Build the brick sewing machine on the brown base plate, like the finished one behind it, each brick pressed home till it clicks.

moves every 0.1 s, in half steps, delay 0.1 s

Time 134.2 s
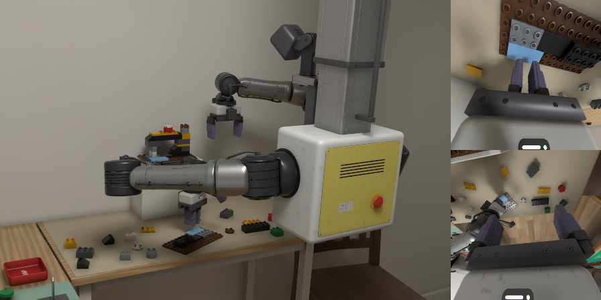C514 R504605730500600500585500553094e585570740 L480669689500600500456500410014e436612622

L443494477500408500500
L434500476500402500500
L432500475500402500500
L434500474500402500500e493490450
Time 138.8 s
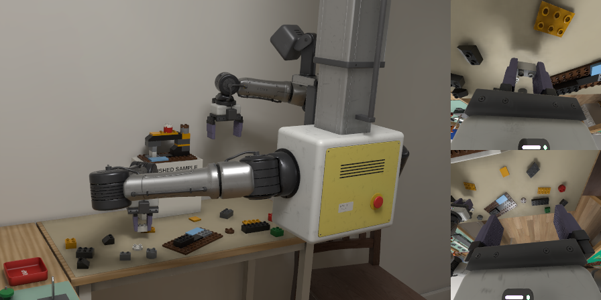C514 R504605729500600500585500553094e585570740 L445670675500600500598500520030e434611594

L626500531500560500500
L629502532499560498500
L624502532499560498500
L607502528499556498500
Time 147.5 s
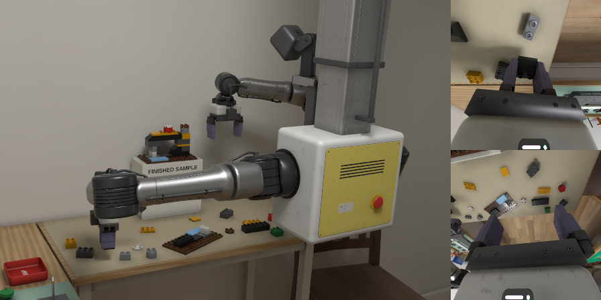C514 R504605729500600500585500553094e585570740 L427666634499600500535500406030e444601555

L617500577501464498500e468512568
L615500578501464498500e468508581
L615500578502462499500e469514591
L615502578500462500500e471524605
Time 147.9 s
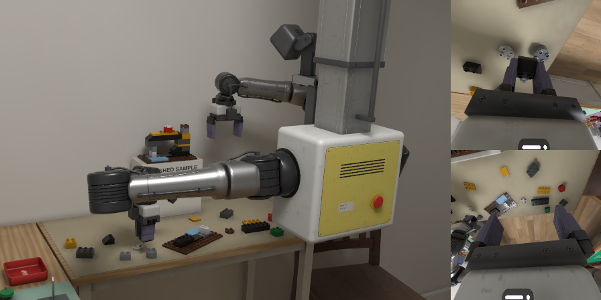C514 R504605729500600500585500553094e585569740 L451666650500600500558500418030e438604568

L612502573499464498500e478526613
L597502565499466498500e484518607
L576504550500470500500
L550506533500478500500
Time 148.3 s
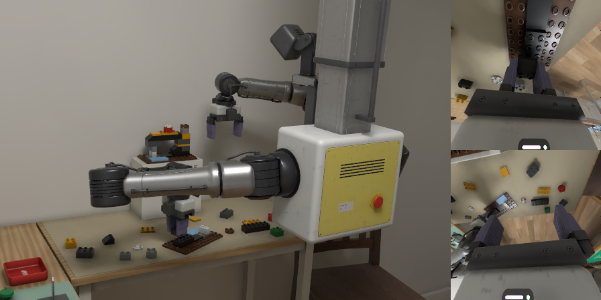C514 R504605730500600500585500553094e585570740 L473667664500600500577500436030e434609591

L528512517499488498500
L510512505
L501510502502498499500
L498506501
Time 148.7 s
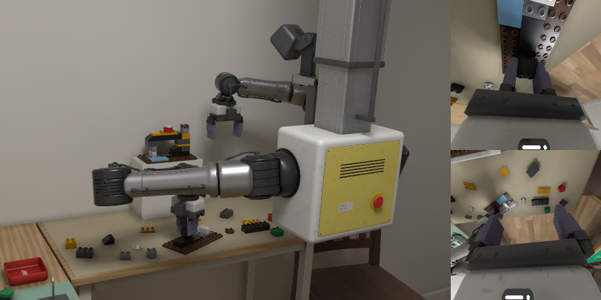C514 R504605729500600500585500553094e585569740 L479669668500600500581499442030e433611600

hold
hold
L500500500
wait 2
L500502500
hold
L500504500
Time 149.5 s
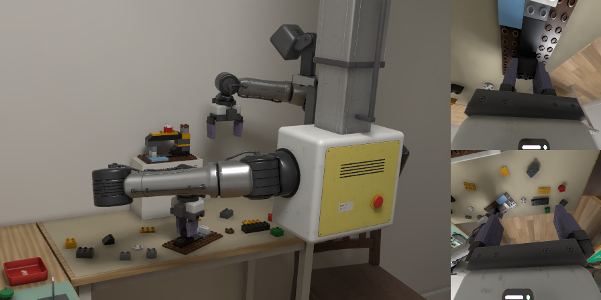C514 R504605729500600500585500553094e585569740 L478670668500600500582500442030e434612600

L500506500
L500514500
L500522500
L500522500
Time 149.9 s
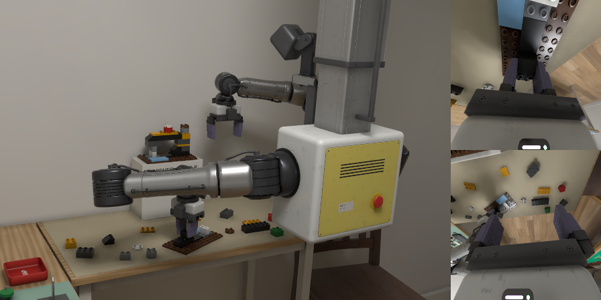C514 R504605729500600500585500553094e585569740 L478670668501600501581500442030e434612600

L500518500
L500510500
L500504500
L500502500
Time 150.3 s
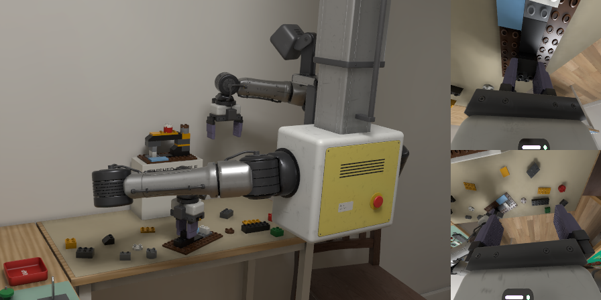C514 R504605729500600500585500553094e585570740 L478671668500600500581500442030e434612600

hold
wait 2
L500502500500500500513
hold
hold
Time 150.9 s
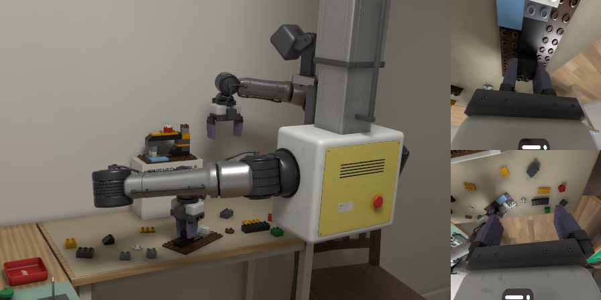C514 R504605729500600500585500553094e585569740 L478671668500600500582500442030e434612600

hold
L500500500
hold
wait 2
L502480501
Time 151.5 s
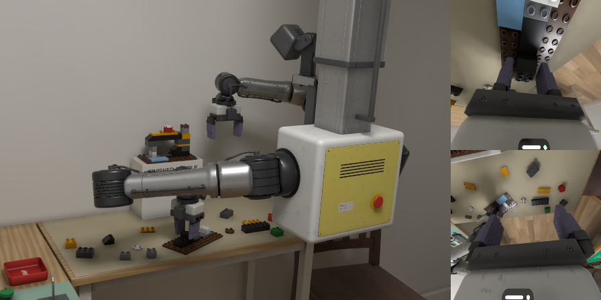C514 R504605729500600500585500553094e585569740 L478671668500600500582500442043e434612600

L510464505500498500500
L530462516500494500500
L555472529500490500500
L585486546500486500500
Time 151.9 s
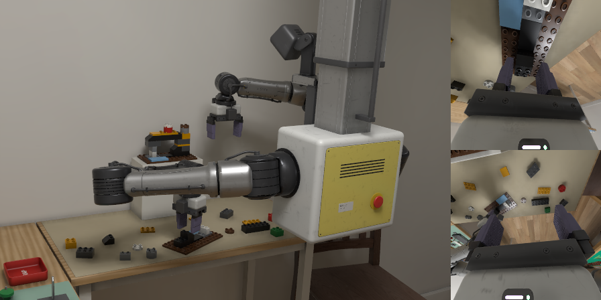C514 R504605729500600500585500553094e585569740 L481665669500600500583500444043e434611603

L605496558500484500500e523512631
L618500565500484500500
L621500568500484500500
L625500567500482500500
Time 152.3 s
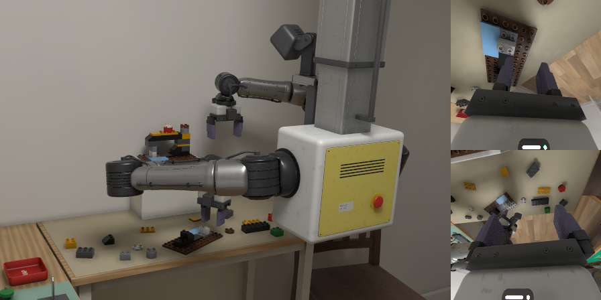C514 R504605729500600500585500553094e585569740 L502663680500600500588500453043e438613629

L624500565500482500500
L622500566499484498500
L622500566499484498500
L624500565502482499500e604508604
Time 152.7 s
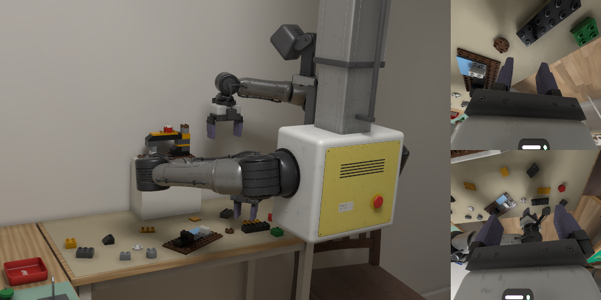C514 R504605729500600500585500553094e584569740 L528663694500600500594500465043e455618657

L622502566502482499500e610502594
L615506564500484500500e609508578
L605512558500484500500e604512563
L582520544502486499500
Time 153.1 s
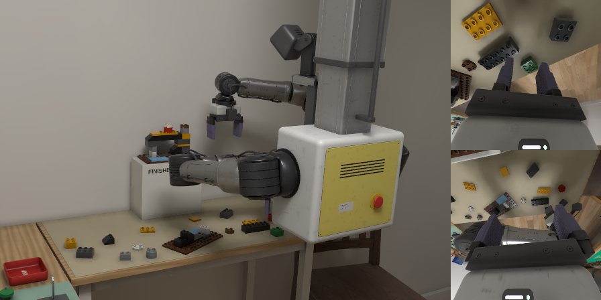C514 R504605729500600500585500553094e584569740 L554664708500600499597500477043e478620677

L553528530502490499500
L524526516
L506520507
L501510502
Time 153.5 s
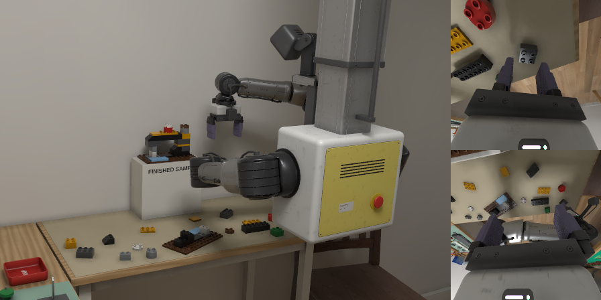C514 R504605729500600500585500553094e585569740 L567669715500600500599500484043e491623683

L500504500
hold
hold
L501510502500494500500
L501520502500490500500
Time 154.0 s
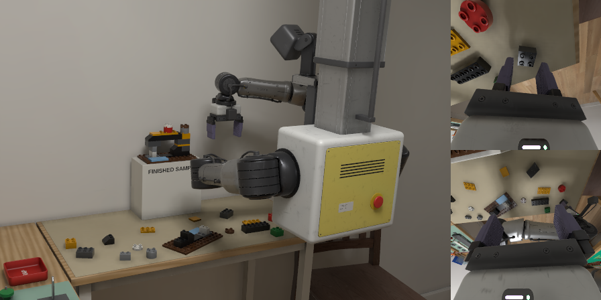C514 R504605729500600500585500553094e585569740 L567670715500600500599500484043e491624683

L502528501500492500500
L502528499
L500524500
L498516501
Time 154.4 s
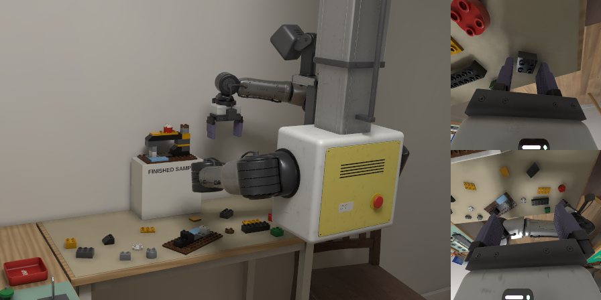C514 R504605729500600500585500553094e585569740 L567675715500600500599500489043e492627683

hold
L500502500
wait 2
L500500500500500500460
L500500500500500500460
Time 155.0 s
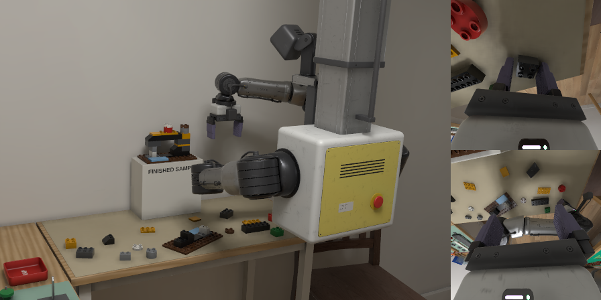C514 R504605729500600500585500553094e585569740 L567677715500600500599500489043e492628682

L500500500500500500460
L500500500500500500461
hold
hold
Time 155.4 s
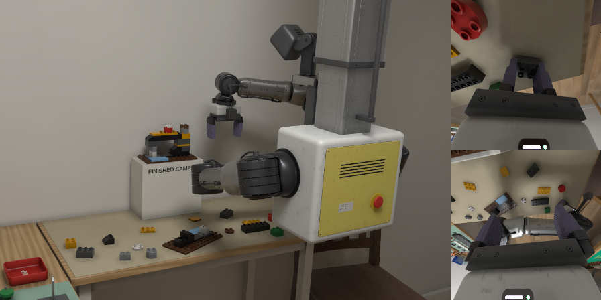C514 R504605729500600500585500553094e585569740 L567677715500600500599500489031e492628682

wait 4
L497476497
L491452492500502500500
R500500500500504500500 L470430484500506500500
R501500502500510500460 L445424471500510500500
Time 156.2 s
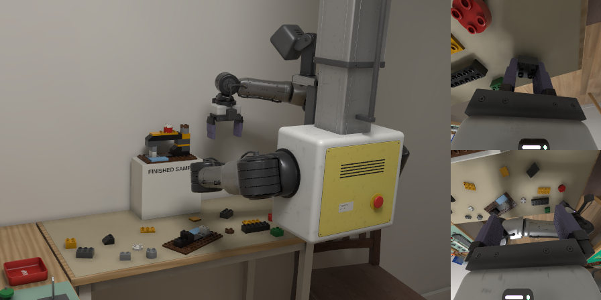C514 R504605729500600500585500553094e585569740 L566672714500600500599500488030e491626682

R501500504500518500460 L417442452500514500500
R503500503500526500460 L396470437498516501500e397476441
R506506505500530500500 L383490429498518501500e387484421
R506514505500532500460 L376498427498518501500e388488406
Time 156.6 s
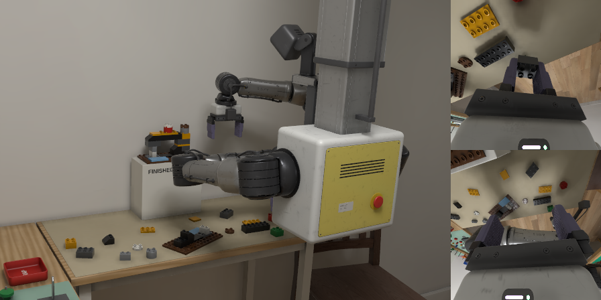C514 R505605730500600500591500542088e585569740 L551660705500600501598500479030e474619675

R506530507500532500466 L376502427498518501500e393488394
R506546507500532500500 L378502426498518501500
R506564507500532500500 L378502426500518500500
R506576507500532500500 L376500427500518500500
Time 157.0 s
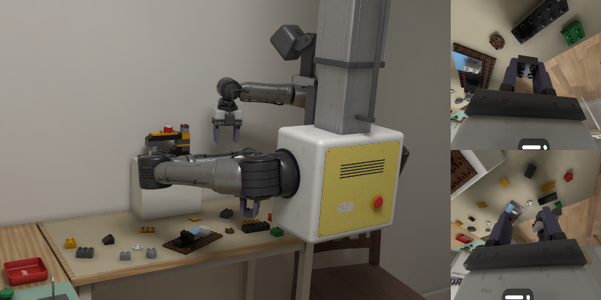C514 R506611731500600500598500519052e587571742 L525660690500600500594500466030e452617653

R506588507500532500500 L376502427498518501500
R506596505500530500500 L378502426498518501500
R506600507500532500500 L380502427501518502500
R506602507500532500500e501544510 L383500431501516502500e476470344
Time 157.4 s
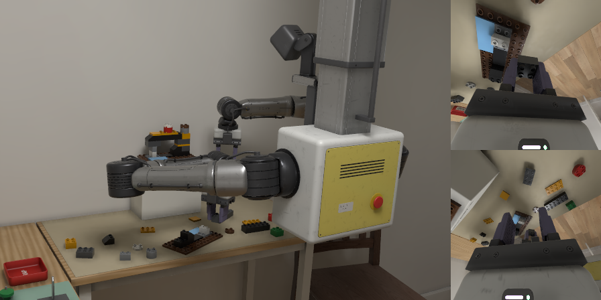C514 R507629733500600500600500496045e588580745 L498660675501600500589500454030e436613622

R506602507500532500500e500544508 L396500439498516501500
R506600507500532500500e495548506 L417502452498514501500
R506594507500532500500e495550504 L447512470501510502500
R506586507500530500500e499544502 L475522485501506502500
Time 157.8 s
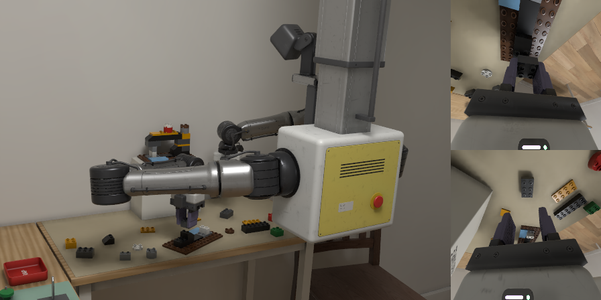C514 R509650734500600500596500473045e588590747 L477660662500600500583500444030e433608593

R506572505498524501500 L490532495
R503560503500518500500 L498536499
R501544502 L500532500
R500530500 L500522500
